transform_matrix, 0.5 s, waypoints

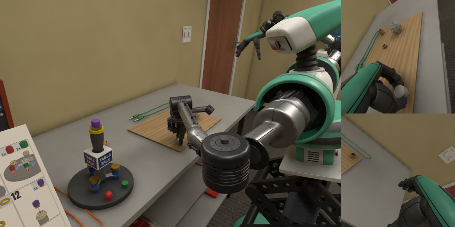R 395 -376 300, 0 0 -100, 100 0 0, 96, tips 15 -12 123, 21 106 124, 4 106 125, -13 107 122, -28 104 102. L 438 192 28, -1 0 -100, -58 81 1, 23, tips 15 -26 124, 24 -63 125, 6 -63 125, -10 -41 65, -22 -39 58. Base. Camera 21 890 496, 51 -76 -40, -82 -57 4
right matrix: 0.000 1.000 -0.001 0.395 1.000 0.000 0.000 -0.376 0.000 -0.001 -1.000 0.300; gripper: 0.096; thumb: 0.015 -0.012 0.123; index: 0.021 0.106 0.124; middle: 0.004 0.106 0.125; ring: -0.013 0.107 0.122; little: -0.028 0.104 0.102
left matrix: -0.813 -0.582 -0.009 0.438 -0.582 0.813 0.000 0.192 0.008 0.005 -1.000 0.028; gripper: 0.023; thumb: 0.015 -0.026 0.124; index: 0.024 -0.063 0.125; middle: 0.006 -0.063 0.125; ring: -0.010 -0.041 0.065; little: -0.022 -0.039 0.058
base: 0.000 0.000 0.000

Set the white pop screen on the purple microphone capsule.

left matrix: -0.746 -0.666 -0.009 0.445 -0.666 0.746 -0.002 0.227 0.008 0.005 -1.000 0.079; gripper: 0.007; thumb: 0.016 -0.035 0.123; index: 0.023 -0.058 0.124; middle: 0.006 -0.059 0.124; ring: -0.010 -0.041 0.060; little: -0.021 -0.040 0.054
